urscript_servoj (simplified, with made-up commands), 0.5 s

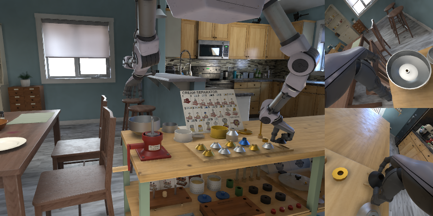R joints -32 26 68 -11 -54 135, 73 -593 837, 6 -2 -100, -43 -91 -1, 28, tips 15 17 109, 24 76 110, 5 44 68, -12 41 60, -27 38 55. L joints 34 -19 55 157 54 -167, 641 -27 1046, 0 0 -100, -100 0 0, 96, tips 15 12 123, 26 -105 124, 5 -106 125, -16 -106 122, -40 -102 103. Torso joints 712. Base. Camera -555 540 1241, 83 -52 -19, -53 -85 0
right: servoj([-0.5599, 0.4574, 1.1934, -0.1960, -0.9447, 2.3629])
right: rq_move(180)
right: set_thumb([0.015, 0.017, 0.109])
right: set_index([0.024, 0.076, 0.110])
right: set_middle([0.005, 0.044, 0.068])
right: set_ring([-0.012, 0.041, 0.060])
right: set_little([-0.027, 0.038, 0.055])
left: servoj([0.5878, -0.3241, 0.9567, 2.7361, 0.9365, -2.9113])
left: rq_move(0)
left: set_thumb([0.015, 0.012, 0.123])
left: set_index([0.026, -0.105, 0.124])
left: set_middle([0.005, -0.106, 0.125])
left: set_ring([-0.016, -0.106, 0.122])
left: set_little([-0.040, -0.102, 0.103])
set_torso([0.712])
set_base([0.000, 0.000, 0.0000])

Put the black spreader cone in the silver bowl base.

right: servoj([-0.5316, 0.4069, 1.5282, -0.2843, -1.1768, 2.1810])
right: rq_move(219)
right: set_thumb([0.016, 0.021, 0.107])
right: set_index([0.024, 0.070, 0.109])
right: set_ring([-0.011, 0.041, 0.060])
left: servoj([0.5885, -0.3239, 0.9557, 2.7355, 0.9359, -2.9109])
set_base([0.000, 0.000, 0.0001])
